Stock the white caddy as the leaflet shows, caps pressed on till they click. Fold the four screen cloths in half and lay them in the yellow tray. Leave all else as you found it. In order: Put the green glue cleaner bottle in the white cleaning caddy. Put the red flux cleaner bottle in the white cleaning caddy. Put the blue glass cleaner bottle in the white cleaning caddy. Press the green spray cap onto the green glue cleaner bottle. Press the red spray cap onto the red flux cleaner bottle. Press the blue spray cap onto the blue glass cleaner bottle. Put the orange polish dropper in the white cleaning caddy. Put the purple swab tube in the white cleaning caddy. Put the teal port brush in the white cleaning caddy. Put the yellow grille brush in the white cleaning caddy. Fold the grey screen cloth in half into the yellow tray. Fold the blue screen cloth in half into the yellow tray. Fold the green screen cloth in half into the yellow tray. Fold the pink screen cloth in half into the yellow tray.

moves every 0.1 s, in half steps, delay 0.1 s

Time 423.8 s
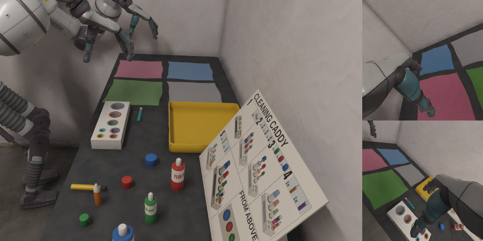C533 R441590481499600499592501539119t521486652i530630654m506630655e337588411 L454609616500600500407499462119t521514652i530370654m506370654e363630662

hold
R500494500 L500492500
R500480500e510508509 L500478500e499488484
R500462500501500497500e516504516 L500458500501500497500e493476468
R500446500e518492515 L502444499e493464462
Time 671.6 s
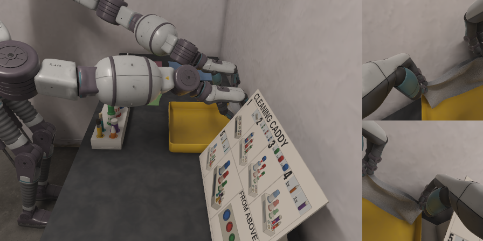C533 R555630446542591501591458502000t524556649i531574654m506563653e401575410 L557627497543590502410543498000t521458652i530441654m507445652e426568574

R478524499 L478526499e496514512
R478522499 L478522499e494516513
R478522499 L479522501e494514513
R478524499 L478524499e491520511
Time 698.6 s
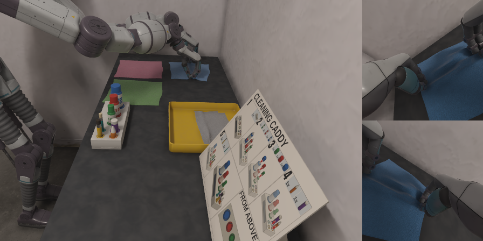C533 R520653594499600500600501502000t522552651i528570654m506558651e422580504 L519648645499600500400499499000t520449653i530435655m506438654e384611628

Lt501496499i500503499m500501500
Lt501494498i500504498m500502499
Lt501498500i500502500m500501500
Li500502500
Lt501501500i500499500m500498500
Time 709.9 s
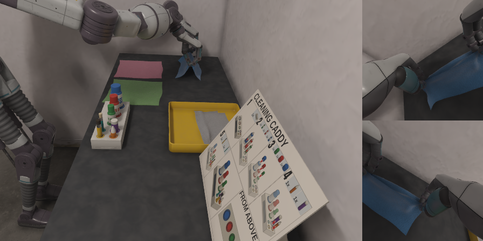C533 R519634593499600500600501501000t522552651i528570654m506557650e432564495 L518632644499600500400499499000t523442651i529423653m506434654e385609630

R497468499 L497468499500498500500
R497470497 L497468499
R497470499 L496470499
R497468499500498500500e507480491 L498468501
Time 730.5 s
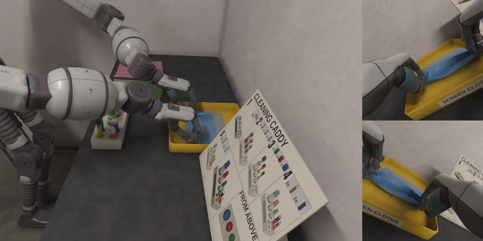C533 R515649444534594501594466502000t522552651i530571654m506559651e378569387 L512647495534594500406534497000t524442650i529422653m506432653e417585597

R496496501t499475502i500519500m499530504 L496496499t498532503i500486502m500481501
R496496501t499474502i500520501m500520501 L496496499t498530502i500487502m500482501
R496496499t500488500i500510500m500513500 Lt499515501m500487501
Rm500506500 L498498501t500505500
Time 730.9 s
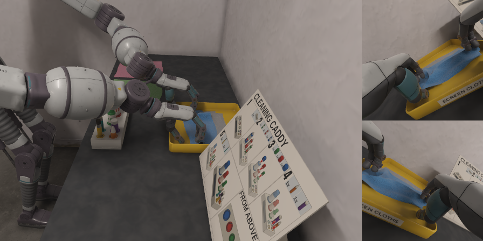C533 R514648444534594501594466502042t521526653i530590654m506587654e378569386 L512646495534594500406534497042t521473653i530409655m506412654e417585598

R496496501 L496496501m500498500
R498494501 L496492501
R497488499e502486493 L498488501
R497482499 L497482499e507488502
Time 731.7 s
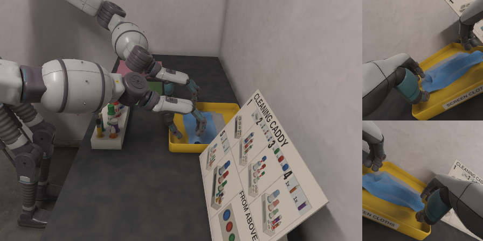C533 R513641444534594501594466502047t521524653i530592654m506592654e377565384 L511639495534594500406534497047t521476653i529408655m506408654e419582599

R500454500 L500454500e510480505
R500458500 L499458498e510482505
R498466501 L500464500
R500480500 L500480500
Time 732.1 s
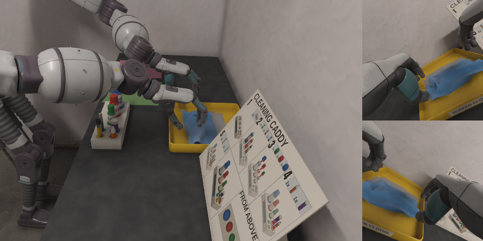C533 R513631444534594501594465502047t521524653i530592654m506592654e377560382 L511629495534594500406534497047t521476653i529408655m506408654e421578601

hold
R500500500
hold
hold
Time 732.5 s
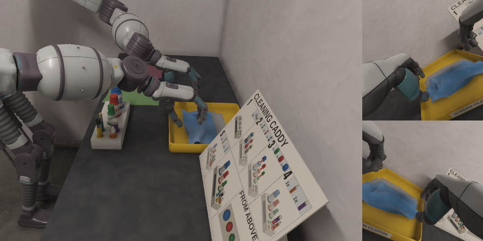C533 R513629444534594501594466502047t521524653i530592654m506592654e377558381 L511627495534594500406534497047t521476653i529408655m506408654e421577601

hold
R504502501501500502500t500503500m500499500
R513504500500500506500t500506500i500496500m500495500
R520506502499500511500t500509500i500493500m500492500
R524506502500500513500t500511500i500490500m500490500
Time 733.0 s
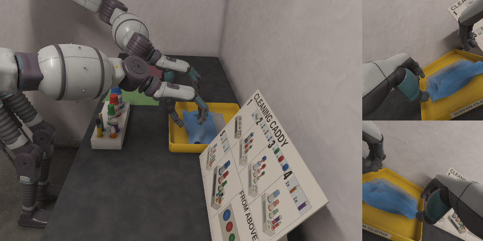C533 R514630444531595501595469502041t521528653i530590654m506589654e379558382 L511627495534594500406534497047t521476653i529408655m506408654e421577601

R526506502500500513500t500510500i500490500m500489500
R525506500500500513500t500508500i500490500m500495500
R524506502500500513500t500502500i500497500m500495500
R524506502498500511500t500503500i500496500m500496500
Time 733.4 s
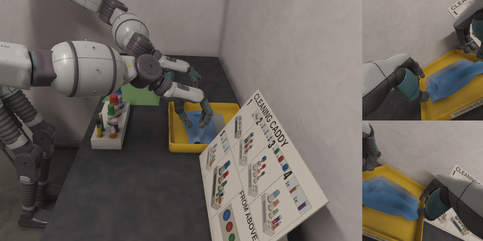C533 R519632445524597501597476502019t522539653i530579654m506578654e385557385 L511627495534594500406534497047t521476653i529408655m506408654e421577601

R524508502498500511500i500499500m500499500
R524506502500500513500t501512496i500492498m500497498
R525506500500500513500t500501500i500499500m500499500
R525508500500500513500t500503499i500499500m500498500e536488524
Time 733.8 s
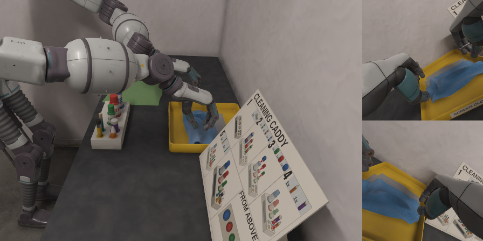C533 R524633445515599501599485502011t522544652i530574654m506575654e391556390 L511628495534594500406534497047t521476653i529408655m506408654e421577601

R525508500500500513500t501509497i500495498m500496499
R524506502498500513500t500497501i500502501m500501500
R522510501498500513500i500502501m500502501
R520516502499500511500
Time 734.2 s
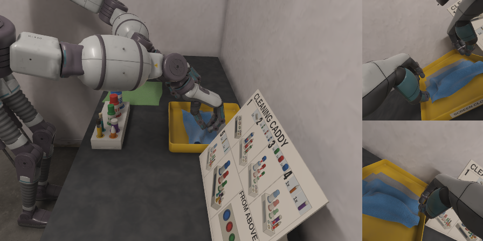C533 R529635445504600500600496503005t522547651i530573654m506573654e400554397 L511627495534594500406534497047t521476653i529408655m506408654e421577601

R517520500499500509500
R513524500499500509500 L500500500
R511528501500500506500
R509532501500500506500
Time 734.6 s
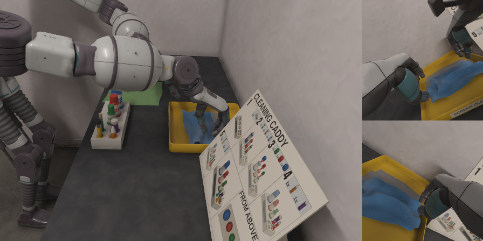C533 R532639445497600500600503503011t522542653i530574654m506575655e404555401 L511627495534594500406534497047t521476653i529408655m506408654e421577601

R506530500500500506500
R506524500499500504500
R504518499499500503500
R503514501499500503500
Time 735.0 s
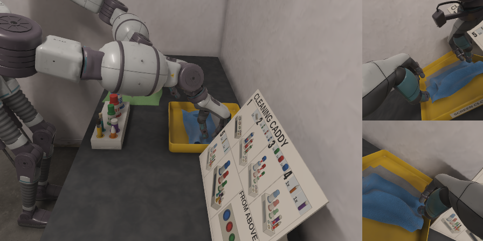C533 R533646445492600500600508503011t522542653i530574654m506575655e407558406 L511627495534594500406534497047t521476653i529408655m506408654e421577601

hold
hold
hold
hold
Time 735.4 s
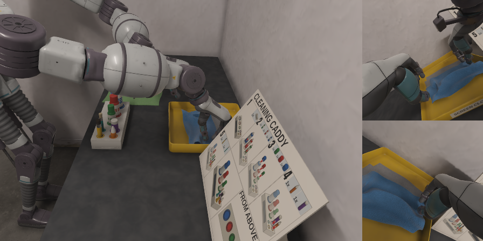C533 R533647445492600500600508503011t522542653i530574654m506575655e408558407 L511627495534594500406534497047t521476653i529408655m506408654e421577601

hold
R500502500
R500506500
R500506500
R500506500
R500506500
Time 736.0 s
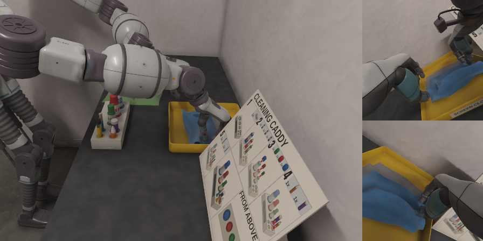C533 R533648445492600500600508503011t522542653i530574654m506575655e408559407 L511627495534594500406534497047t521476653i529408655m506408654e421577601

R500506500
R500506500
R501506502
R501506502
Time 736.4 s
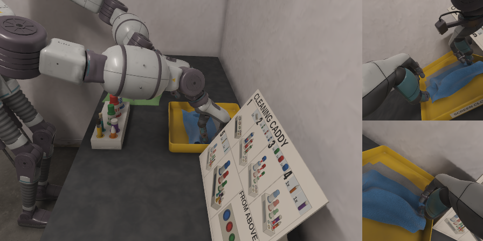C533 R533649445492600500600508503011t522542653i530574654m506575655e408560408 L511627495534594500406534497047t521476653i529408655m506408654e421577601

R500506500
R500506500
R500506500
R500506500
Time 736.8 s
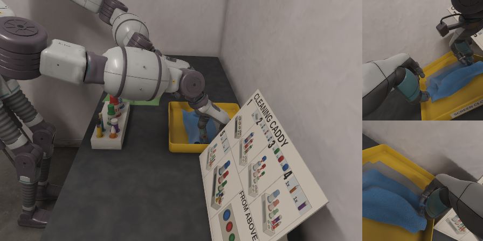C533 R533650445492600500600508503011t522542653i530574654m506575655e408560408 L511627495534594500406534497047t521476653i529408655m506408654e421577601

R500508500i500501501
R500500500
hold
R500502500
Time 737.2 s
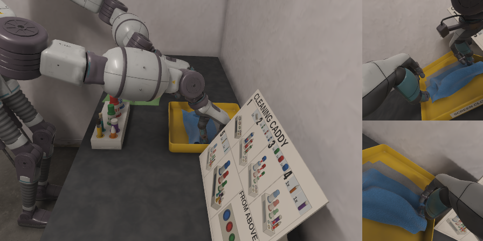C533 R533650445492600500600508503011t522542653i530573655m506574654e408560408 L511627495534594500406534497047t521476653i529408655m506408654e421577601

hold
Ri500502500
hold
Rt499496500
Rt498483500
Rt496474502
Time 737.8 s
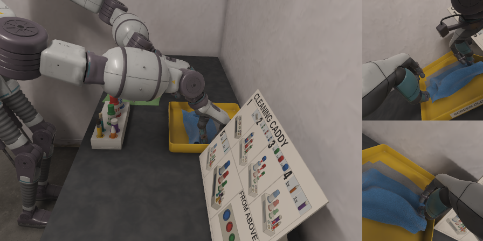C533 R533650445492600500600508503014t521540653i530574654m506574655e408560408 L511627495534594500406534497047t521476653i529408655m506408654e421577601

Rt494470502
Rt495472500
Rt495475497
Rt496477495
